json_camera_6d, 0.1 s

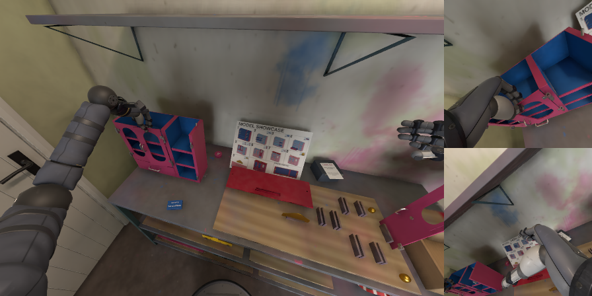R 375 -18 288, -77 -13 62, 59 -52 62, 96, tips 15 -12 123, 21 106 124, 4 106 125, -13 107 122, -28 104 102. L -336 -85 663, -2 71 70, -16 69 -70, 0, tips 14 -41 125, 23 -54 125, 6 -54 125, -10 -43 56, -22 -41 51. Base. Camera 1569, 0 -73 -68
{"right": {"position": [0.375, -0.018, 0.288], "rotation": [-0.246, -0.844, -0.476, 0.588, -0.521, 0.619], "gripper": 0.096, "thumb": [0.015, -0.012, 0.123], "index": [0.021, 0.106, 0.124], "middle": [0.004, 0.106, 0.125], "ring": [-0.013, 0.107, 0.122], "little": [-0.028, 0.104, 0.102]}, "left": {"position": [-0.336, -0.085, 0.663], "rotation": [0.988, 0.120, -0.100, -0.155, 0.694, -0.703], "gripper": 0.000, "thumb": [0.014, -0.041, 0.125], "index": [0.023, -0.054, 0.125], "middle": [0.006, -0.054, 0.125], "ring": [-0.010, -0.043, 0.056], "little": [-0.022, -0.041, 0.051]}, "base": [0.000, 0.000, 0.000]}

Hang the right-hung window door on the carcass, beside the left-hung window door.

{"right": {"position": [0.375, -0.018, 0.288], "rotation": [-0.246, -0.844, -0.477, 0.588, -0.521, 0.619], "gripper": 0.096, "thumb": [0.015, -0.012, 0.123], "index": [0.021, 0.106, 0.124], "middle": [0.004, 0.106, 0.125], "ring": [-0.013, 0.107, 0.122], "little": [-0.028, 0.104, 0.102]}, "left": {"position": [-0.335, -0.083, 0.667], "rotation": [0.985, 0.132, -0.112, -0.173, 0.692, -0.701], "gripper": 0.000, "thumb": [0.015, -0.055, 0.120], "index": [0.022, -0.048, 0.123], "middle": [0.005, -0.046, 0.121], "ring": [-0.010, -0.043, 0.055], "little": [-0.021, -0.041, 0.052]}, "base": [0.000, 0.000, 0.000]}
